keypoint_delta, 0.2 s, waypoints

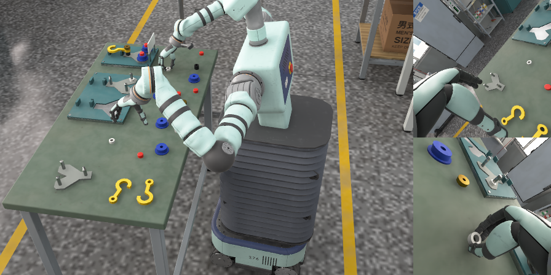R -209 1209 1869, 0 100 0, -93 0 -37, 16, tips 13 22 105, 17 53 106, 4 49 105. L -261 934 1146, 0 100 0, 96 0 -26, 81, tips 13 10 103, 18 -89 104, 3 -89 105. Base. Camera 2022, -1 66 75, 100 2 0

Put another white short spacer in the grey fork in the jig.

R500498499485501494515501507t500509498i500494498m500500498 L500500500500500500500500500 B500500500
